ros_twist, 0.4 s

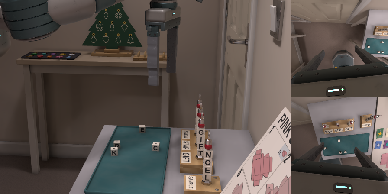R 618 -431 216, 0 0 -100, -44 -90 0, 128. L 691 -4 314, 0 0 -100, 0 -100 0, 128. Camera 485 -1440 468, 8 95 -29, 100 -9 0

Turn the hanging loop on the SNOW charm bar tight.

right_twist: {linear: {x: -0.009, y: -0.005, z: 0.004}, angular: {x: 0.00, y: -0.01, z: 0.38}}
right_gripper: {position: 0.128}
left_twist: {linear: {x: 0.000, y: 0.000, z: 0.000}, angular: {x: 0.00, y: 0.00, z: 0.00}}
left_gripper: {position: 0.128}
